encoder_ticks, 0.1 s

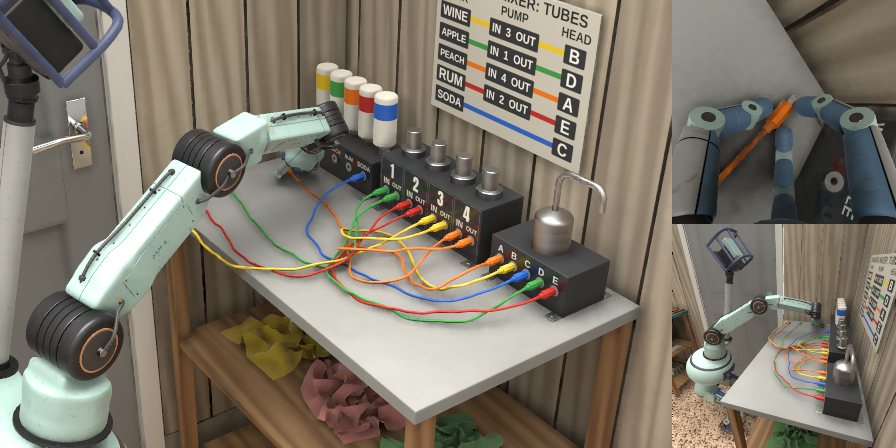R joints -18 38 51 44 63 -21, 643 370 21, 9 73 -68, 91 22 36, 26, tips 0 -21 146, 18 10 147, -18 11 146. Torso joints 25. Base. Camera -453 -1343 975, 51 71 -48, 82 -58 1
1844,2479,2634,2550,2761,1806,26,0,-21,146,18,10,147,-18,11,146,25,0,0,2048

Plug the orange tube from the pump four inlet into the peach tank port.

1845,2480,2636,2550,2759,1803,25,0,-19,146,16,9,147,-16,10,146,25,0,0,2048
